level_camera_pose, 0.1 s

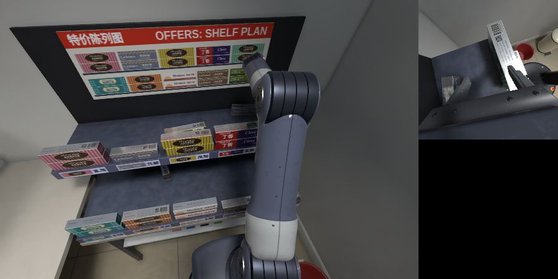R 275 440 603, 52 85 -2, 11 -9 -99, 87. Base. Head -10 46. Camera 840, 0 72 70, 100 0 0
R569610401552585498511491401087 B500500500 E500500

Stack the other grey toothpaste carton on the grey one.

R566613413544590498506495400094
